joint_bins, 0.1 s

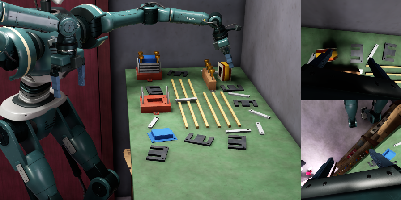R joints -20 133 43 134 -51 73 -118, 291 -198 1051, 0 0 -100, 0 100 0, 110. L joints 94 74 -101 51 -87 63 4, 489 698 923, 33 18 -92, 45 -89 -1, 110. Torso joints 358. Base. Camera 1258 -1295 1623, -47 79 -39, 86 52 0

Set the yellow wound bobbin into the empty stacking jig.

128 128 128 128 128 128 128 255 127 131 128 122 127 126 135 255 128 128 128 128
